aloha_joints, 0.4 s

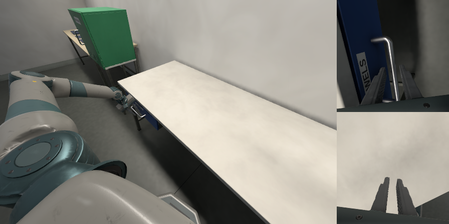R joints 128 63 -124 111 -74 85 -83, 527 -402 1002, 0 0 -100, -82 -58 0, 18. L joints 85 82 -120 93 91 -33 -97, 525 611 700, 36 -11 -93, -89 25 -38, 34. Torso joints 644. Base. Head 32 46. Camera 122 44 1370, 59 37 -72, 53 -85 0
[1.479, 1.438, -2.090, 1.619, 1.581, -0.575, -1.693, 0.26, 2.237, 1.093, -2.162, 1.937, -1.294, 1.483, -1.444, 0.14, 0.644, 0.000, 0.000, 0.000, 0.559, 0.802]

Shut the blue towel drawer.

[1.529, 1.518, -2.046, 1.693, 1.544, -0.666, -1.686, 0.29, 2.239, 1.093, -2.161, 1.936, -1.293, 1.487, -1.444, 0.37, 0.644, 0.000, 0.000, 0.000, 0.559, 0.802]
